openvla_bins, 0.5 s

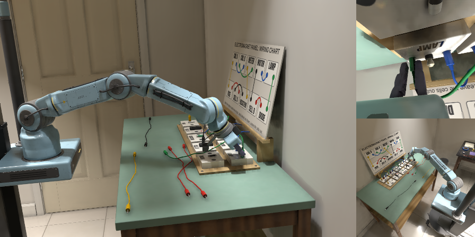R 221 115 1291, 62 74 28, -12 -26 96, 16. Base. Camera 1304, -6 -97 -25

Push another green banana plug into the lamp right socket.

99 89 121 128 138 135 56 128 128 128
